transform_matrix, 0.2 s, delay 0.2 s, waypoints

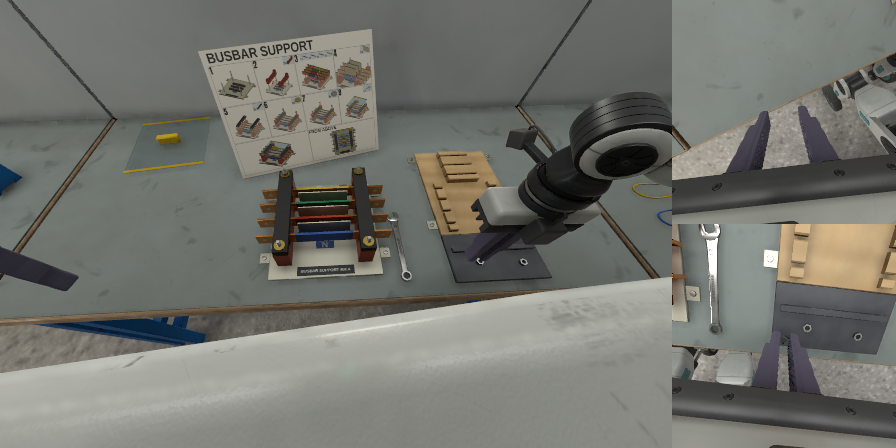R 285 -300 68, 0 -1 -100, -12 -99 1, 12. L 310 390 141, 0 0 -100, -39 -92 0, 41. Base. Camera 138 -10 469, 52 -7 -85, -14 -99 0
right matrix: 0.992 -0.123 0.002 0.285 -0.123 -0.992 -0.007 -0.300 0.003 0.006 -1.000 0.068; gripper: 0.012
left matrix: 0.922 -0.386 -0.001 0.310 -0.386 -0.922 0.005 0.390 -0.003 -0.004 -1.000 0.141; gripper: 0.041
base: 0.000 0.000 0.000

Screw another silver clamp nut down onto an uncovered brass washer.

right matrix: 0.998 0.068 0.003 0.300 0.068 -0.998 0.002 -0.247 0.003 -0.002 -1.000 0.083; gripper: 0.000
left matrix: 0.922 -0.386 -0.004 0.311 -0.386 -0.922 0.005 0.389 -0.006 -0.003 -1.000 0.140
base: 0.000 0.000 -0.001
